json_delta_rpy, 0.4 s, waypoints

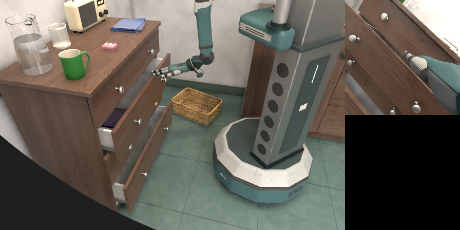R 325 442 614, 22 34 -91, 49 77 41, 28, tips 55 104 74, 27 141 100, 3 153 103. Camera -738 991 1325, 70 -37 -61, -48 -88 -2

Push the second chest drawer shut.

{"arm": {"position": {"x": -26.4, "y": -27.9, "z": -85.5}, "rotation": {"roll": -0.6, "pitch": 0.5, "yaw": 0.9}, "grip": 0.27, "thumb": {"thumb_x": 0.2, "thumb_y": 0.2, "thumb_z": 0.5}, "index": {"index_x": 0.6, "index_y": 2.8, "index_z": -3.6}, "middle": {"middle_x": 1.6, "middle_y": -3.1, "middle_z": 2.4}}}
